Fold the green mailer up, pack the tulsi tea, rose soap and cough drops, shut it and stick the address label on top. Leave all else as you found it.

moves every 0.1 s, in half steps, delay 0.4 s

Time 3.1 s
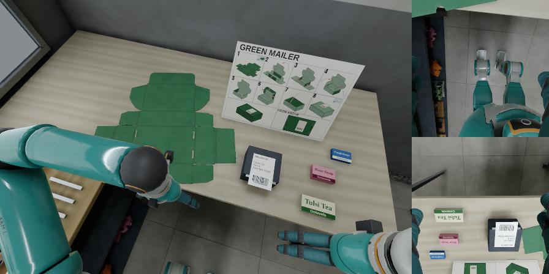C562 R553601246500600500403500524126t500425646i512574647m488574647e602562194 L474631277500600499597500476126t500575645i512426647m488426647e401585289

hold
R500496500e495492494 L500496500
R498484499e486472482 L500484500e506506509
R500470497e479452472 L498470499e509504514
R500458497503500500500e474440468 L498458499503500500500e510492510
R498448499e469434467 L500448500e511480506
R500444497e467434471 L501444498e510474503
R500452500e472438474 L501452498e507472500
R500458500e476442479 L500458500e502468497
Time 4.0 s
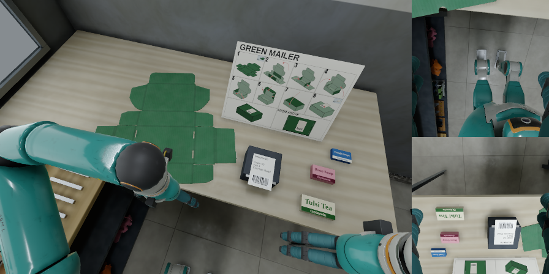C562 R553596246500600500403500524126t500425646i512574647m488574647e599557191 L473626276500600499597500476126t500575645i512426647m488426647e402585291

R498460499e476442479 L500458500e502466494
R498462499501500498500e480444480 L500460500e500466493
R501460498e485446484 L498460499503500500500e500466490
R501460498e491448488 L501460498e498464489
R500458500e493450492 L501458498500500500500e500464487
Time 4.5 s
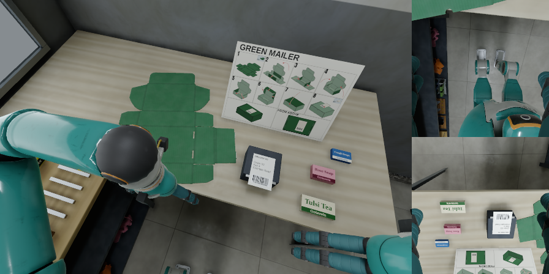C562 R553582246500600501403500524126t500425646i512574647m488574647e592539183 L474612276500600500597500476126t500575645i512426647m488426647e404578291

R500460500e495452496 L500460500e499466484
R499466502e497454498 L499466502e498470483
R499474504499500502500e496454499 L500476503497500500500e497474480
R502490507e496466505 L502492504e499490484
R502502507497500500500e500486507 L502504504497500500500e501506496
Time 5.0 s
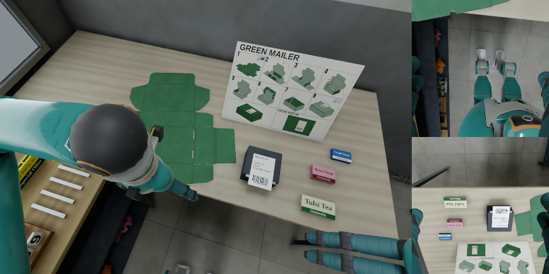C562 R553571245501600501403500524126t500425646i512574647m488574647e587525179 L474600276500600501597500476126t500575645i512426647m488426647e404568288

R501506506
R500500503
hold
hold
B501501501
